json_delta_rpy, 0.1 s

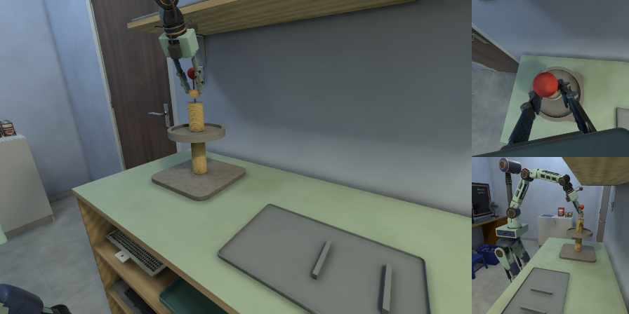R 659 -35 1201, 47 20 -86, 38 -93 -1, 38. Base. Camera 96 -641 1232, 75 56 -35, 59 -80 -1

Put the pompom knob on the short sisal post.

{"arm": {"position": {"x": 0.0, "y": 0.0, "z": -2.0}, "grip": 0.00}}
